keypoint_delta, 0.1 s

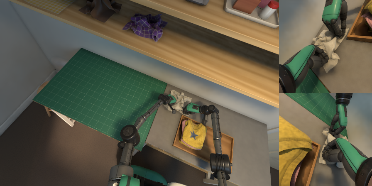R 492 990 386, -2 100 1, -85 -2 52, 0, tips 16 45 124, 21 59 125, 3 48 126, -12 47 122, -28 49 109. L 359 992 450, 3 100 1, -85 3 -53, 0, tips 15 -52 122, 22 -59 125, 4 -55 125, -13 -52 122, -27 -55 109. Base. Camera 1007, 10 87 48, 99 -12 0

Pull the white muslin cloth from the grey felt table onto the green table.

R501504500501499499501499499t501512495i500492498m501496498r500500500l500500500 L501501501496500497504500501t503481490i499513495m500506497r500499500l500500500 B500500500
